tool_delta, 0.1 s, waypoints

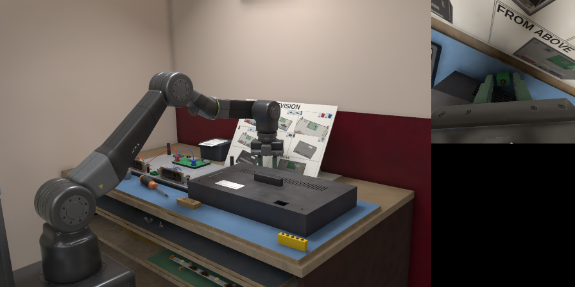R 165 446 1402, 0 100 0, 97 0 -24, 35. Base. Camera 482, -1 23 97, 100 4 0

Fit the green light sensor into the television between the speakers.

R500500500499500501465 B500500500
